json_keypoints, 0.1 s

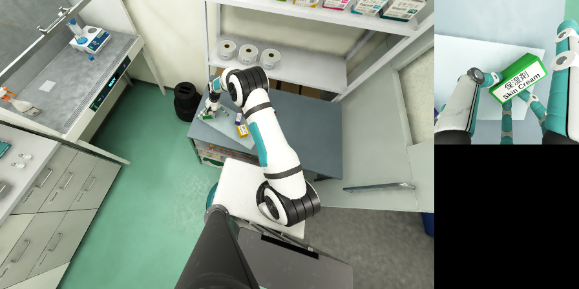R 542 413 47, -5 10 -99, 89 46 0, 38, tips 0 -26 147, 107 -35 134, 16 23 146, -16 22 147, -107 -35 134. Base. Camera -4 207 931, 34 11 -93, 30 -95 0
{"arm": {"points": [548.5, 401.1, 166.7, 516.4, 399.9, 47.5, 567.8, 426.5, 47.5], "thumb": [0.0, -25.6, 146.6], "index": [106.9, -34.6, 134.5], "middle": [16.3, 22.7, 146.3], "ring": [-15.5, 22.5, 146.9], "little": [-107.3, -34.9, 134.0]}, "base": [0.0, 0.0, 0.000]}

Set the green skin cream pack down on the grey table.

{"arm": {"points": [548.0, 400.6, 173.8, 522.5, 402.9, 54.6, 560.7, 422.5, 54.6], "thumb": [0.0, -21.1, 145.1], "index": [104.2, -34.2, 136.3], "middle": [14.8, 20.2, 145.7], "ring": [-13.6, 17.7, 145.0], "little": [-102.1, -33.3, 138.2]}, "base": [-0.1, -0.1, 0.000]}
